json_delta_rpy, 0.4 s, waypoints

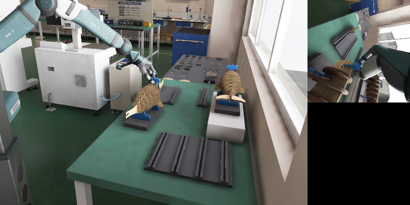R 268 -691 158, -32 -48 -81, 82 -57 1, 8, tips 15 29 125, 15 60 127, 7 43 68. Base. Camera -864 -431 541, 89 -21 -40, -21 -98 3

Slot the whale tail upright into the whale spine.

{"arm": {"position": {"x": 0.0, "y": -0.1, "z": 6.5}, "thumb": {"thumb_x": 0.0, "thumb_y": 1.1, "thumb_z": 0.0}, "index": {"index_x": -0.4, "index_y": 2.8, "index_z": -1.3}, "middle": {"middle_x": 0.0, "middle_y": 0.0, "middle_z": 6.0}}}
